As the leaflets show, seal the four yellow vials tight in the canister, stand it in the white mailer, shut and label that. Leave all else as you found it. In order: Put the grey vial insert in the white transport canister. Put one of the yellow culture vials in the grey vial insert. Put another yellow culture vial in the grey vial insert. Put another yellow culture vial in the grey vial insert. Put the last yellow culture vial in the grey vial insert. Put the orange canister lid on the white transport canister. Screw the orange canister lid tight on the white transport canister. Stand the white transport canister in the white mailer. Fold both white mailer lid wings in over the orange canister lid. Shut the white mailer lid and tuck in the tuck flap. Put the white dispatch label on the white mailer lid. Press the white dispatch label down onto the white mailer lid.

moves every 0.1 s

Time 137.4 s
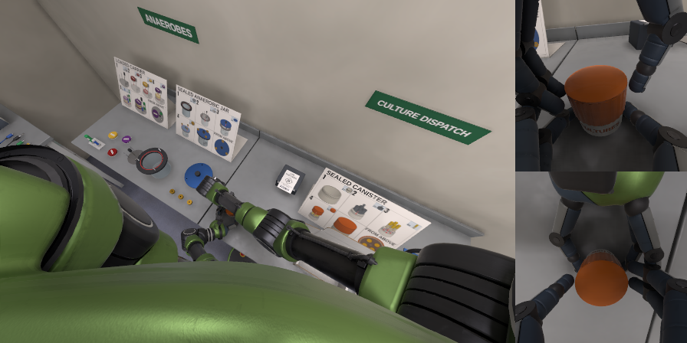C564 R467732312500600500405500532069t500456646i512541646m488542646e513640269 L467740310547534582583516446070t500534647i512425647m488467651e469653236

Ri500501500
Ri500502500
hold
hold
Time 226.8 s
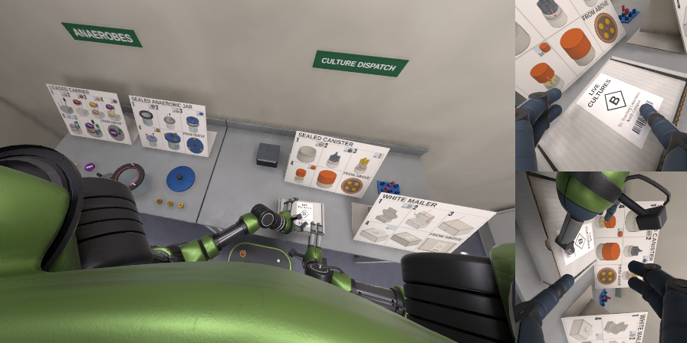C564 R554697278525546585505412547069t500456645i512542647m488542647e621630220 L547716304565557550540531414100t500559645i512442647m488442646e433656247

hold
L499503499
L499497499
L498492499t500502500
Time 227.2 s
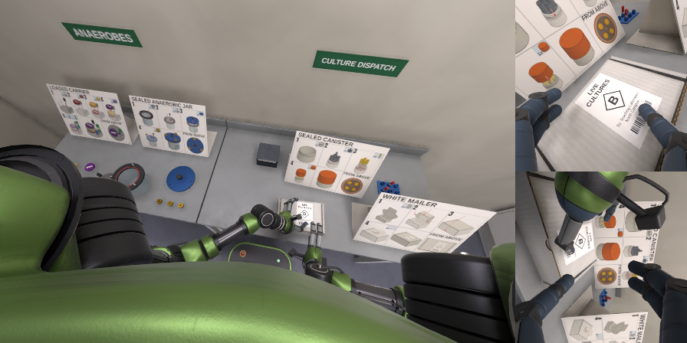C564 R554697278525546585505412547069t500456645i512542647m488542647e621630220 L547716303565557550540530413099t500558646i512442647m488442646e433656247

L498491499
hold
hold
L499499500
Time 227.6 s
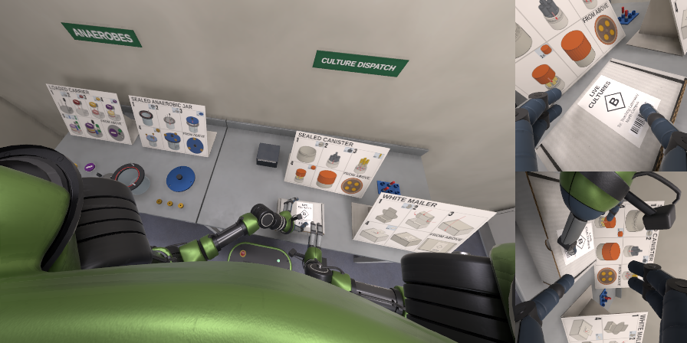C564 R554697278525547585505412547069t500456645i512542647m488542647e621630220 L547714303565557550540531414100t500559646i512442647m488442646e432656247

hold
hold
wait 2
R499499499
R499499498
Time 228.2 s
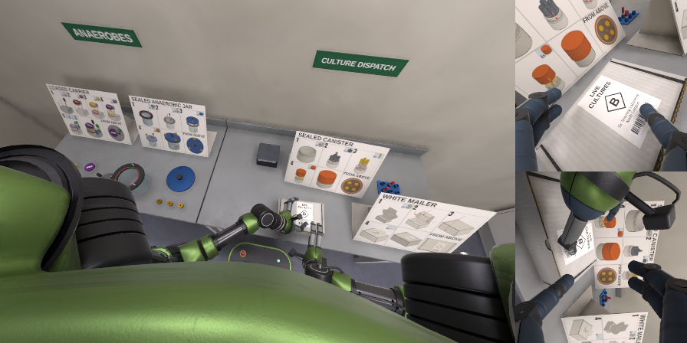C564 R554697278525546585505412547069t500456645i512542647m488542647e621630220 L547714303565557550540531414100t500559646i512442647m488442646e432656247

hold
hold
hold
hold
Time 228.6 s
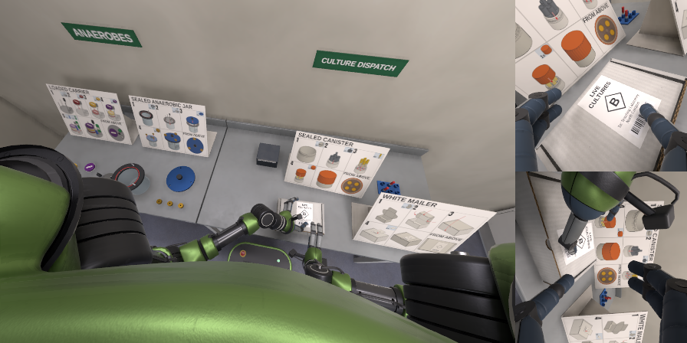C564 R554696277525547585505412547069t500456645i512542647m488542647e621629222 L547714303565557550540531414100t500559646i512442647m488442646e432656247

L496491495
L493481491
L490471486
L488465484
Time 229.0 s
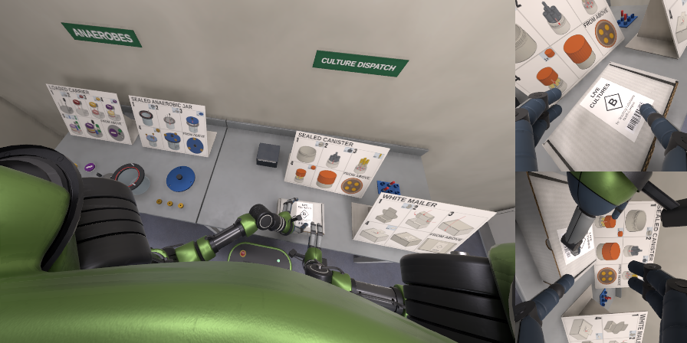C564 R554697277525547585505412547069t500456645i512542647m488542647e621629222 L545709301565557550540531414100t500559646i512442647m488442646e429656245

L488467485
L491473488
L494483492
hold
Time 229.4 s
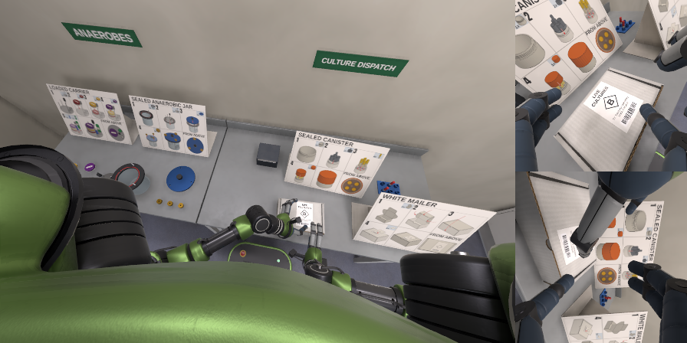C564 R554696277525546585504412547069t500456645i512542647m488542647e621630222 L543701297565557550540531414100t500559646i512442647m488442646e424654244

hold
hold
hold
hold
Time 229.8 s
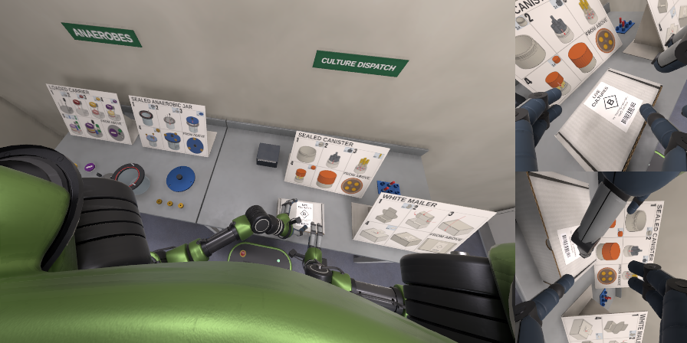C564 R554697277525547585505412547069t500456645i512542647m488542647e621630222 L542701297565557550540531414100t500559646i512442647m488442646e424654243

hold
hold
hold
hold
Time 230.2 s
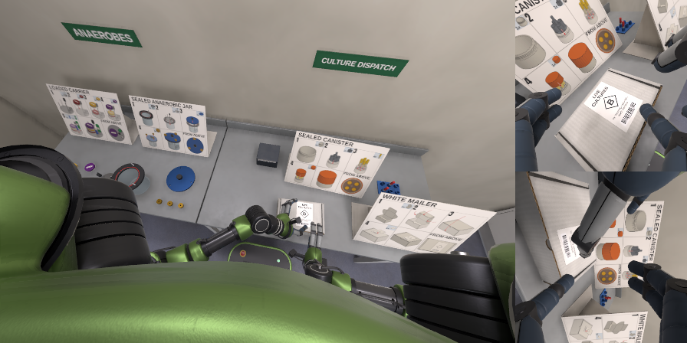C564 R554697277525546585505412547069t500456645i512542647m488542647e621630222 L542701297565557550540531414100t500559646i512442647m488442646e424654243

done
